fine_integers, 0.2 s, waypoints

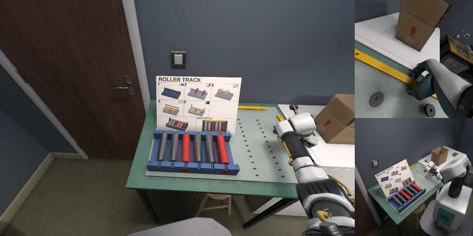R 397 -711 27, 20 -5 -98, -25 -97 0, 30, tips 15 24 124, 23 70 126, 6 70 125, -10 40 66, -22 39 59. Base. Camera 71 -23 653, 69 -14 -71, -20 -98 0
39653,-71052,2708,30773,-3976,3223,3020,1474,2442,12430,2328,6969,12568,632,6955,12536,-984,4026,6574,-2153,3934,5926,0,0,0

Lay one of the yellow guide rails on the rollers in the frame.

39663,-71047,2720,30828,-3890,3106,1215,1477,3088,12444,2347,6289,12593,636,6434,12574,-987,4026,6583,-2133,3936,5935,-55,80,0
